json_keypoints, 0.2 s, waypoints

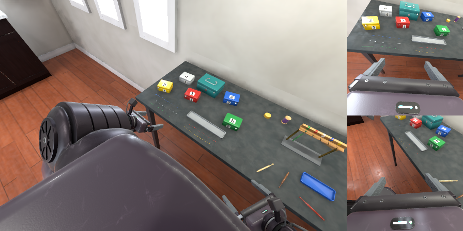R 337 -23 1003, 28 71 -65, 95 -29 10, 110. L 282 435 992, 77 4 -63, 12 -99 8, 110. Camera 99 57 1573, 38 46 -80, 77 -64 0
{"right": {"points": [303.3, -107.6, 1080.8, 275.0, -4.3, 996.2, 398.9, -41.4, 1009.5]}, "left": {"points": [189.5, 430.9, 1068.1, 289.8, 371.1, 997.4, 274.4, 499.8, 986.5]}}

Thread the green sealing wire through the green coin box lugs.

{"left": {"points": [189.5, 430.9, 1068.1, 287.4, 390.9, 995.8, 276.8, 480.0, 988.2]}}
